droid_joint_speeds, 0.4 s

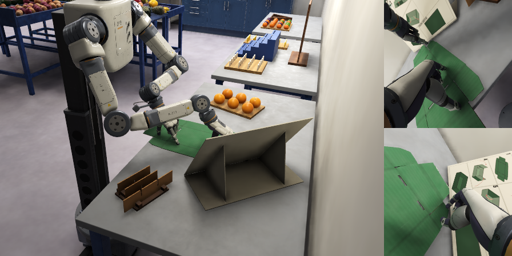R joints 26 18 -33 90 6 -72 22, 605 -169 897, 2 -18 -98, 99 14 0, 16, tips 16 24 125, 15 67 126, 6 44 74, -10 40 66, -22 39 59. L joints 41 11 -96 107 3 -85 70, 350 -87 863, 5 12 -99, -89 46 1, 71, tips 16 10 123, 16 -108 123, 6 -44 74, -10 -40 66, -22 -39 60. Torso joints 828. Base. Camera 701 -1262 1624, -17 85 -50, 97 22 4

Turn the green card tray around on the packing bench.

[-0.29, 0.08, 0.07, 0.33, -0.27, 0.01, 0.38, 0.88, -0.002, -0.002, 0.003, -0.003, 0.013, 0.005, 0.000, 0.000, 0.000, 0.000, 0.000, 0.000, 0.000, 0.000, 0.000, -0.03, 0.17, 0.02, 0.13, -0.06, -0.04, 0.07, 0.40, -0.003, 0.000, 0.001, 0.000, 0.000, 0.000, 0.000, 0.000, 0.000, 0.000, 0.000, 0.000, 0.000, 0.000, 0.000, 0.001, 0.000, 0.000, 0.000]
